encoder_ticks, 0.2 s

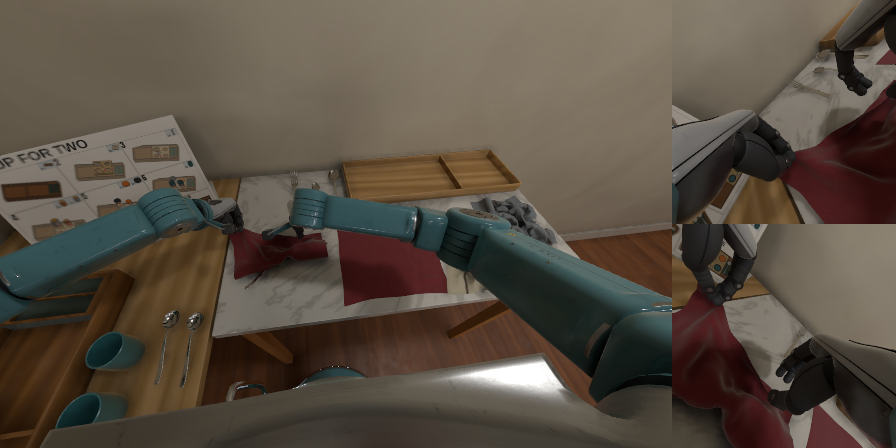R joints 61 9 -78 88 23 -76 70, 504 47 898, 0 6 -100, 99 15 1, 22, tips 16 30 124, 21 66 125, 4 67 125. L joints 59 51 -72 107 37 -60 56, 517 210 911, 0 -5 -100, -99 12 -1, 0, tips 13 -48 120, 21 -50 124, 4 -53 124. Torso joints 353. Base. Camera 127 -9 1402, 60 -8 -79, -13 -99 0
2745,2149,1156,3052,2306,1181,2850,22,16,30,124,21,66,125,4,67,125,2719,2623,1229,3267,2467,1363,2688,0,13,-48,120,21,-50,124,4,-53,124,353,0,0,2048

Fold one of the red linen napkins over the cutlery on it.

2737,2129,1154,3008,2305,1235,2830,22,15,29,124,21,67,125,4,67,125,2720,2629,1230,3261,2488,1386,2662,0,19,-71,108,19,-33,115,5,-46,120,353,0,0,2048
